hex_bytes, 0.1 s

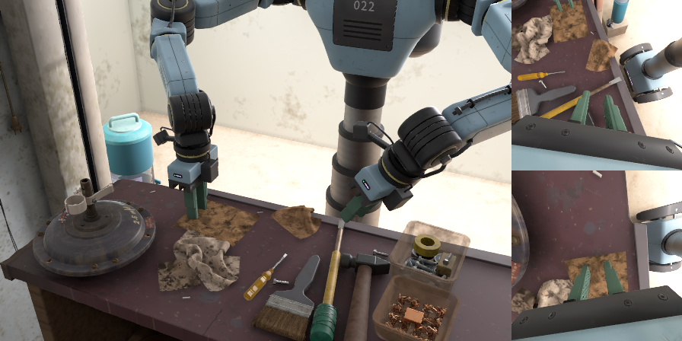R -121 618 876, 0 100 -1, 41 1 91, 26. L 169 545 758, -39 86 32, 79 14 60, 26. Camera 635, 0 52 86, 100 1 0

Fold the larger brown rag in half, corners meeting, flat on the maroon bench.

7EC8027EE81475981AC2A89B7828BD83982F780C27
